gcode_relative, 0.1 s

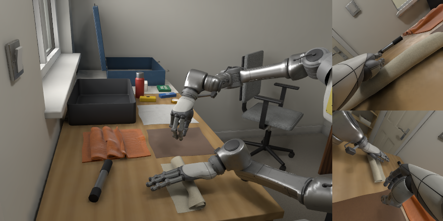R 676 -208 84, 6 6 -100, 71 70 9, 26, tips 15 29 134, 26 71 135, 7 72 135, -11 43 71. L 747 8 -24, 36 -1 -93, -93 5 -36, 37, tips 31 -108 97, 29 -155 105, 5 -166 110, -19 -157 105. Base. Camera 990 695 551, -24 -90 -36, -97 24 5

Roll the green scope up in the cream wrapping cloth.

T1 G91 G1 X0.0 Y0.0 Z0.0 A0.0 B0.0 C0.0 S26.2
T2 G91 G1 X1.5 Y0.1 Z-0.5 A0.0 B0.0 C0.0 S37.0
